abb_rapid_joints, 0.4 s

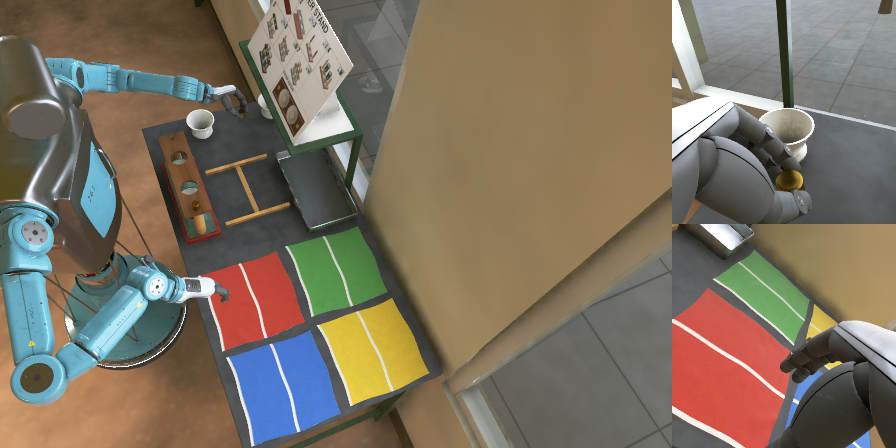R joints 46 78 -54 135 47 -63 52, 404 -287 173, 0 0 -100, 98 18 0, 87, tips 15 -4 124, 21 97 126, 4 97 125. L joints 5 46 -6 117 9 -70 102, 502 400 127, 54 -27 -80, -45 -89 0, 16, tips 16 -31 124, 21 -62 125, 4 -62 125. Torso joints 359. Base. Camera 570 -821 1500, 13 49 -86, 99 -9 10
T_ROB_R: MoveAbsJ [46.2,78.0,-53.8,135.3,47.2,-62.8,51.6], vmax, fine, tool0;
T_ROB_R: g_MoveTo 86.7;
T_ROB_R: Set_thumb [15.3,-4.4,124.4];
T_ROB_R: Set_index [21.3,97.4,125.8];
T_ROB_R: Set_middle [4.1,97.3,125.5];
T_ROB_L: MoveAbsJ [4.8,45.7,-5.9,116.5,9.4,-69.9,101.7], vmax, fine, tool0;
T_ROB_L: g_MoveTo 15.6;
T_ROB_L: Set_thumb [15.7,-31.4,124.0];
T_ROB_L: Set_index [21.2,-61.8,125.1];
T_ROB_L: Set_middle [3.8,-62.4,125.2];
Set_torso [359.0];
Set_base [0.0,0.0,0.0];

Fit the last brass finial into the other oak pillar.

T_ROB_R: MoveAbsJ [46.3,77.7,-53.8,135.5,47.0,-63.3,51.8], vmax, fine, tool0;
T_ROB_R: g_MoveTo 87.2;
T_ROB_R: Set_thumb [15.4,-4.3,124.4];
T_ROB_R: Set_index [21.2,98.1,125.8];
T_ROB_R: Set_middle [4.1,97.5,125.5];
T_ROB_L: MoveAbsJ [4.7,45.8,-5.8,116.3,9.6,-69.6,101.7], vmax, fine, tool0;
T_ROB_L: g_MoveTo 0.8;
T_ROB_L: Set_thumb [16.7,-45.1,120.0];
T_ROB_L: Set_index [21.0,-52.5,122.3];
T_ROB_L: Set_middle [4.7,-58.0,123.3];
Set_base [-1.7,-70.1,10.3];
